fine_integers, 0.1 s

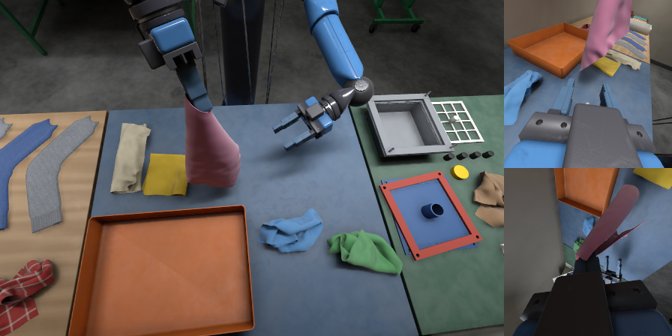R 485 -60 382, 46 34 -82, -73 -37 -57, 6. L 426 123 179, 44 -83 -34, -88 -47 0, 50. Base. Camera 738 10 704, -39 5 -92, 0 100 6
48530,-5988,38163,-22053,13062,-3084,554,42563,12286,17915,18647,-11280,13080,5035,0,0,0

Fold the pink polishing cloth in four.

48512,-5939,38108,-20810,13956,-1890,28,42560,12283,17916,18648,-11281,13079,5035,-2,-2,-1
